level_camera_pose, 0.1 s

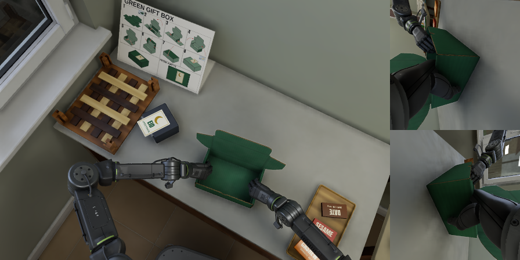R 241 1287 283, 7 81 58, -95 -13 28, 4, tips 13 28 104, 17 45 103, 4 46 103, -10 46 101, -23 47 92. L 31 1292 361, 18 82 54, -93 -4 37, 4, tips 11 -33 103, 16 -49 104, 4 -49 105, -11 -49 101, -23 -48 92. Base. Camera 1316, 0 93 38, 100 0 0
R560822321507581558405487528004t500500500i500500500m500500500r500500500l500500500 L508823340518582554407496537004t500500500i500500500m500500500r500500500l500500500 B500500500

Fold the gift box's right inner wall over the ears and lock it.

R560824320503580559405484527000t503530484i500491496m500496498r500499500l500499500 L507824341520581554407498538000t505474486i500514494m500508496r501502499l500502500
